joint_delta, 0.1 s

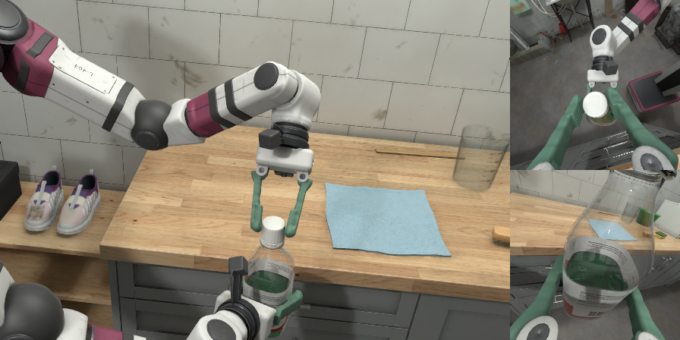R joints 40 -5 26 -92 50 -110, 563 83 106, 35 89 -31, 93 -36 1, 80. L joints 55 12 73 63 -110 -59, 559 77 249, -7 -66 -74, -99 11 0, 35. Torso joints 929. Camera 548 -604 757, -3 85 -52, 99 8 7

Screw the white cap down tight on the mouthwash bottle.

R514505477506516493520 L508501488505494487465
